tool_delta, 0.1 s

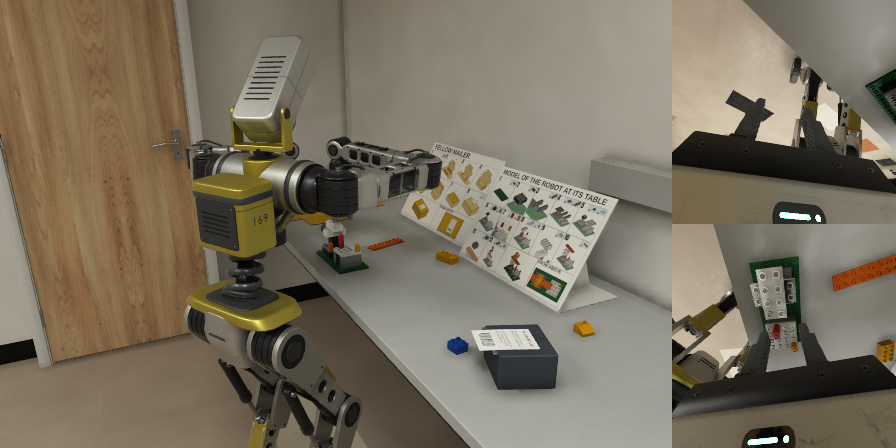R -1 503 1582, 0 100 1, 87 0 49, 40. L -213 535 1745, -23 94 -26, 76 0 -65, 51. Base. Camera 644, -1 32 95, 100 4 0

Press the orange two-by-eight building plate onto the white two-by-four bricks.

R447503501500499487500 L539534489501506504500 B500500500
